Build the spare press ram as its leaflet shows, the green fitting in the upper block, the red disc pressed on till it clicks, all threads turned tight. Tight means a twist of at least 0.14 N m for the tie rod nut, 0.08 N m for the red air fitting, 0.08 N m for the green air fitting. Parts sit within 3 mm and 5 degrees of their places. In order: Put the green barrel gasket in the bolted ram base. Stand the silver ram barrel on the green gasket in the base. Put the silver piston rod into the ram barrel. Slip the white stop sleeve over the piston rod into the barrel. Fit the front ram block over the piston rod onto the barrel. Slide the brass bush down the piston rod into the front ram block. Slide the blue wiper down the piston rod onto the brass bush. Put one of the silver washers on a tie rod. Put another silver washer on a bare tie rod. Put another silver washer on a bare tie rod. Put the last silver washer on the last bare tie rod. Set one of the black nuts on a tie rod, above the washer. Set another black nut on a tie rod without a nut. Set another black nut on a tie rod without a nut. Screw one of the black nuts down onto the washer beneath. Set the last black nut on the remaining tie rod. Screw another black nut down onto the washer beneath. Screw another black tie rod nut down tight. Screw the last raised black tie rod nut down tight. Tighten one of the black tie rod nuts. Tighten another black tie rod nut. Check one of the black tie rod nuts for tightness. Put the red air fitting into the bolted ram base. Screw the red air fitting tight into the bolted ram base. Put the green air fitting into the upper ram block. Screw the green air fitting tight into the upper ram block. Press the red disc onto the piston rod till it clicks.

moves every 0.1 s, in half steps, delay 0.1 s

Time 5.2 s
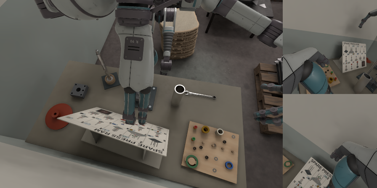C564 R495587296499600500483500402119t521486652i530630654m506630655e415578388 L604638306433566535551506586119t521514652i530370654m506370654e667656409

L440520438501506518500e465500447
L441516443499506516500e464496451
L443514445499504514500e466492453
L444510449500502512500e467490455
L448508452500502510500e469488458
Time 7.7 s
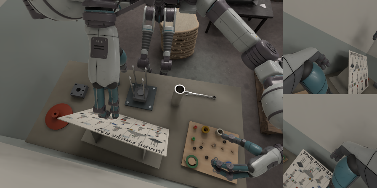C564 R474592302500600499482499402119t521486652i530630654m506630655e399583395 L564657264422546543556520581097t522501653i530384655m506383654e634653373

R397526532 L474576451t500489500i500510500m500510500e425508456
R397526532 L476570455498500500500t500490500i500510500m500510500e418502457
R397526530 L479560460t500494500i500502500m500501500e418494459
R403522529 L483544470t500501500i500499500m500501500e431488465
R414520527500498500500 L487530479t500499500i500502500m500503500e446488474
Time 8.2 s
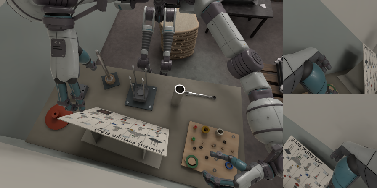C564 R448599310499600500484500401119t521486652i530630654m506630655e379591409 L558675253422546542555521581071t522487653i530396655m506395654e614654362

R435514521 L496516489t500497500i500502500m500502500e470492486
R455512514 Lt500486499i500508499m500504499
R479504506 Lt500499500i500501500m500501500
hold
Li500498500
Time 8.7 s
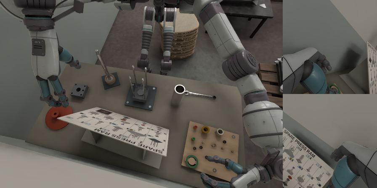C564 R435602314500600500485500401119t521486652i530630654m506630655e369596418 L557678251422547542555520581062t522481653i530400655m506399654e606652358

L500500500
L498502502
L487510506
L475518514
L466526518
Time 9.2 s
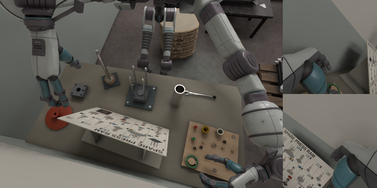C564 R435602314499600500484500401119t521486652i530630654m506630655e369596418 L555679252422547542555520581067t522486653i530399654m506398654e608653359

L465530522502500502500
L464530522
L466530520
L475528512500500500500
L489526506t500498500i500502500m500502500
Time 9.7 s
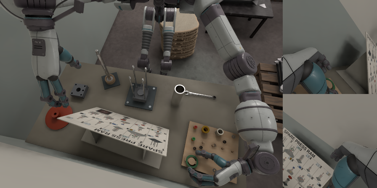C564 R435602314499600500484500401119t521486652i530630654m506630655e369596418 L546687257422546542556520581067t522486653i530399654m506398654e614663365

L496516501t500495500i500505500m500505500
Lt500494500i500505500m500505500
L500506500i500505500m500505500
Lt498496500i500505500m500505500
Lt498496500i500505500m500505500
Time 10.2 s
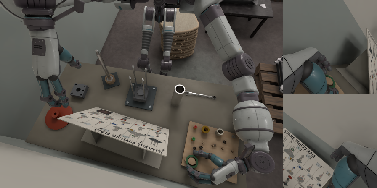C564 R435602314499600500484500401119t521486652i530630654m506630655e369596418 L546690258422546542556520581055t524480653i530405655m506405654e613665365

L498504500i500505500m500505500
Lt498496500i500503500
Lt498498500i500501500m500501500
hold
Lt498496499i500501500m500502499
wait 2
Lt497497500i500501500m500503500
hold
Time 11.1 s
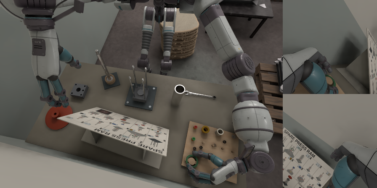C564 R435602314499600500484500401119t521486652i530630654m506630655e369596418 L546690258422546542556520581047t524477653i530411654m506408655e613665365

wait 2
L500490500e508490499
L500476500
L500466502
L495464507
L489458518500498500500
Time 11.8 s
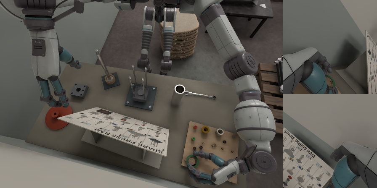C564 R435602314499600500484500401119t521486652i530630654m506630655e369596418 L545686258422546542556520581047t522477654i530412654m506408655e615663365

L481448529500496500500t501497499
L474434544500494500500e569496537
L466422555500494502500e572488539
R500500502 L460414562500494502500
L460414564502494502500
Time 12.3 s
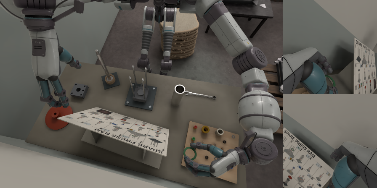C564 R435602314499600500484500401119t521486652i530630654m506630655e369596418 L540671266421547540553520583047t523477653i530412654m506408655e629662373

L460414564502494500500
L460414562500494500500e550466527
L455420567500492502500e548460525
L452432575500492502500
L447444582502492502500
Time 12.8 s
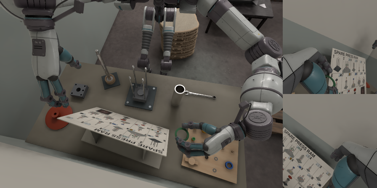C564 R435602314499600500484500401119t521486652i530630654m506630655e369596418 L529649283419547535548519586047t523477653i530412654m506408655e643654380

L444450585500492500500
L441456589500492500500
L443454589500492500500
L443458589502490500500e527450517
L444456587500490500500e522442512
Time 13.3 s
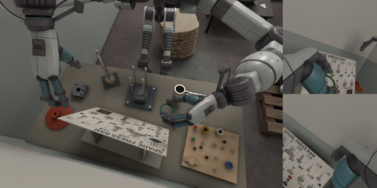C564 R435602314499600500484500401119t521486652i530630654m506630655e369596418 L514636305416547528541519589047t523477653i530412654m506408655e653645387

L442456587500492500500e513442504
L441456589500492500500
L439462591502492500500
L441468589502492500500
L442486585500492500500
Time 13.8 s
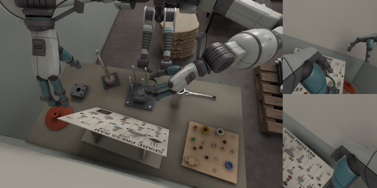C564 R435602314499600500484500401119t521486652i530630654m506630655e369596418 L499625328414547521533519593047t523477653i530412654m506408655e656632388

L447502578500492500500
L461518556500494500500
L478522533
L491516515
hold
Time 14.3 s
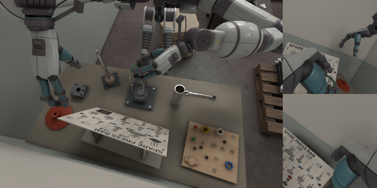C564 R435602314499600500484500401119t521486652i530630654m506630655e369596418 L488626345413547516527519594047t523477653i530412654m506408655e652635384

L500500500
hold
L500502498
L498510498
L497522495e498508500
L496540497e498520502
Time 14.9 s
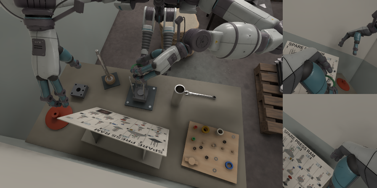C564 R435602314499600500484500401119t521486652i530630654m506630655e369596418 L487627345413547516528519594047t523477653i530412654m506408655e651636384

L498558498500498502500e503530509
L500570500
L500572500
L500576500
L500576500
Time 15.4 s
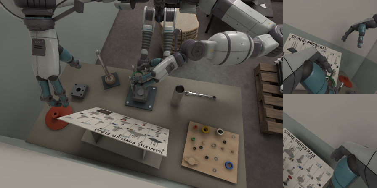C564 R435602314499600500484500401119t521486652i530630654m506630655e369596418 L487642345413546515527519594047t523477653i530412654m506408655e652644386

L500576500
L500576502e500536512
L500576502e499540514
L500574502e499544516
L500574502
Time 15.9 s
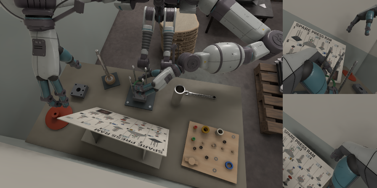C564 R435602314499600500484500401119t521486652i530630654m506630655e369596418 L487661344413546515527519594047t523477653i530411655m506408655e652655389

L500572502
L498560502
L498544502
L500522502
L500508502
